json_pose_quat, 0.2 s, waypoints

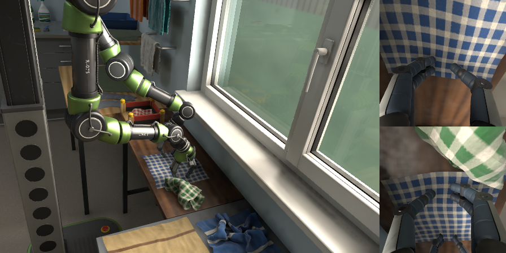R 437 -170 19, 0 0 -100, -100 2 0, 28, tips 0 -23 146, 12 22 146, -12 22 147. L 440 -1 19, 0 0 -100, -100 1 0, 28, tips 0 23 146, 12 -22 147, -12 -22 147. Base. Camera -38 -1076 822, 41 77 -48, 90 -42 10
{"right": {"position": [0.437, -0.170, 0.019], "rotation": [0.000, -0.700, 0.715, -0.002], "gripper": 0.028, "thumb": [0.000, -0.023, 0.146], "index": [0.012, 0.022, 0.146], "middle": [-0.012, 0.022, 0.147]}, "left": {"position": [0.440, -0.001, 0.019], "rotation": [0.002, -0.704, 0.710, -0.001], "gripper": 0.028, "thumb": [0.000, 0.023, 0.146], "index": [0.012, -0.022, 0.147], "middle": [-0.012, -0.022, 0.147]}, "base": [0.000, 0.000, 0.000]}

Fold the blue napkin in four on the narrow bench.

{"right": {"position": [0.437, -0.171, 0.017], "gripper": 0.027, "index": [0.012, 0.022, 0.147]}, "left": {"position": [0.440, -0.001, 0.017]}}
